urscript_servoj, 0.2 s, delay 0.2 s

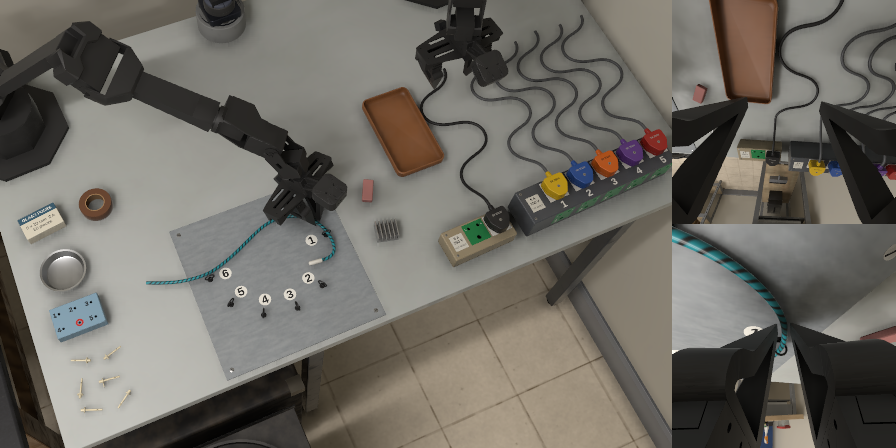R joints 48 43 66 -12 48 29, 496 -36 23, 38 20 -90, -43 90 2, 12. L joints 30 7 93 -2 77 30, 414 276 167, 8 0 -100, 0 100 0, 66. Camera 1040 -347 1359, -35 23 -91, 46 88 5
servoj([0.8328, 0.7580, 1.1444, -0.2040, 0.8323, 0.5021]) # right
rq_move(210) # right
servoj([0.5193, 0.1146, 1.6201, -0.0388, 1.3375, 0.5218]) # left
rq_move(1) # left

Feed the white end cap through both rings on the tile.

servoj([0.8371, 0.7700, 1.1202, -0.2223, 0.8530, 0.5315]) # right
rq_move(103) # right
